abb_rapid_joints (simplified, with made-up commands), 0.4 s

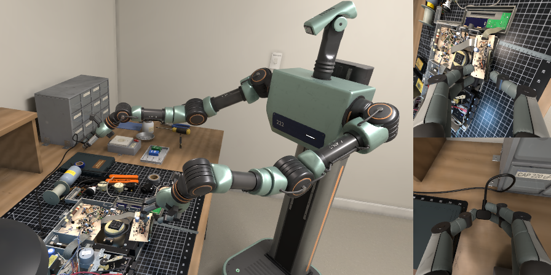R joints 42 37 44 -161 47 -80, 685 -675 39, 59 -39 -71, -55 -83 0, 13, tips 0 -14 143, 12 13 144, -12 19 146. L joints 54 -15 52 -160 88 161, 694 -27 102, 19 -53 -83, -80 41 -45, 28, tips 0 23 145, 12 -22 146, -12 -22 146. Torso joints 645. Camera 1020 545 668, -59 -69 -42, -79 61 10
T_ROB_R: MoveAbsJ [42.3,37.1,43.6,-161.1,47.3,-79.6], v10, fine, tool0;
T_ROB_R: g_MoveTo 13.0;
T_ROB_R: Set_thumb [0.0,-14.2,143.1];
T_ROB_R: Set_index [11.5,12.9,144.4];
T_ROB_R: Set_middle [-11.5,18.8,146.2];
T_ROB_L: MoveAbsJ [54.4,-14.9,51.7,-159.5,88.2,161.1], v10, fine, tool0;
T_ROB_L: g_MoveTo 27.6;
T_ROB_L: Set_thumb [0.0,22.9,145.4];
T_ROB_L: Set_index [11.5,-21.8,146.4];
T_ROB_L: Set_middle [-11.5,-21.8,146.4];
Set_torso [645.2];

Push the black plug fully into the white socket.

T_ROB_R: MoveAbsJ [39.5,41.1,57.2,-159.8,61.0,-76.3], v150, fine, tool0;
T_ROB_R: g_MoveTo 0.0;
T_ROB_R: Set_thumb [0.0,22.5,117.0];
T_ROB_R: Set_index [11.5,-14.1,130.8];
T_ROB_R: Set_middle [-11.5,-18.1,125.3];
T_ROB_L: g_MoveTo 27.9;
T_ROB_L: Set_thumb [0.0,22.9,145.8];
T_ROB_L: Set_index [11.5,-21.6,146.1];
T_ROB_L: Set_middle [-11.5,-21.6,146.1];
